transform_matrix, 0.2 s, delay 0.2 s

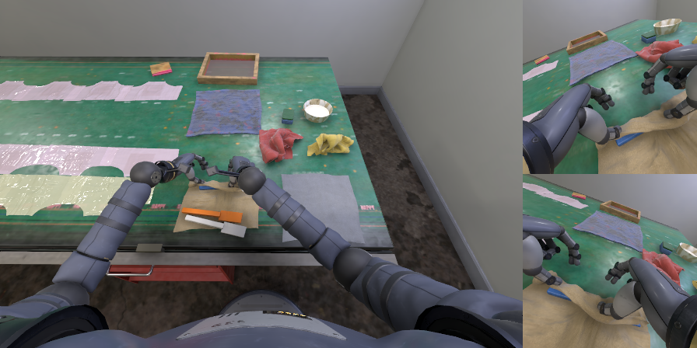R 545 106 883, 11 37 -92, 99 -4 11, 46, tips 15 15 124, 23 76 125, 6 76 125, -10 40 66, -21 39 60. L 556 210 882, 8 -38 -92, -99 5 -11, 42, tips 16 -19 124, 23 -75 125, 6 -76 125, -10 -40 66, -21 -39 60. Base. Head 0 55. Camera 119 0 1504, 58 0 -82, 0 -100 0
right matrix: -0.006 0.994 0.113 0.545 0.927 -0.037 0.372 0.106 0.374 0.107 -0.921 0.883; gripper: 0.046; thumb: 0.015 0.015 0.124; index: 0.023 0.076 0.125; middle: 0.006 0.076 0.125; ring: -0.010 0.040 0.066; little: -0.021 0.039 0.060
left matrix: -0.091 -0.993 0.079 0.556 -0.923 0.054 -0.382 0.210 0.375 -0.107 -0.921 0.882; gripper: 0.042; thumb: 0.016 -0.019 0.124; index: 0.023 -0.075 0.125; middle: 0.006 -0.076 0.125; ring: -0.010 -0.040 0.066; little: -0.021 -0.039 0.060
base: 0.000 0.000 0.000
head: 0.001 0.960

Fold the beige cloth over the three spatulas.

right matrix: -0.005 0.993 0.121 0.555 0.929 -0.040 0.367 0.104 0.369 0.114 -0.922 0.876; gripper: 0.027; thumb: 0.014 0.029 0.123; little: -0.021 0.039 0.059
left matrix: -0.091 -0.993 0.079 0.565 -0.922 0.054 -0.383 0.209 0.376 -0.108 -0.920 0.878; thumb: 0.015 -0.019 0.125; ring: -0.010 -0.040 0.067
